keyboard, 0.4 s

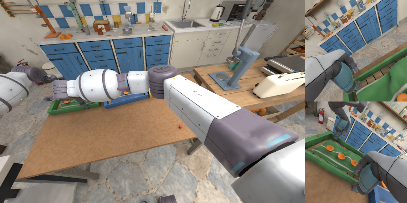R -447 544 445, 0 100 1, -23 -1 97, 35, tips 22 30 153, 30 85 155, 6 87 154. L -675 548 583, 0 100 -1, 23 -1 -97, 35, tips 22 -31 153, 30 -86 154, 6 -86 154. Base. Head -12 50. Camera 602, 0 77 64, 100 0 0

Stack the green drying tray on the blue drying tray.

R> f15 l1 x2 thumb 0 -1 0 L> f15 x1 thumb 0 0 1 index -1 0 0 middle 1 0 0
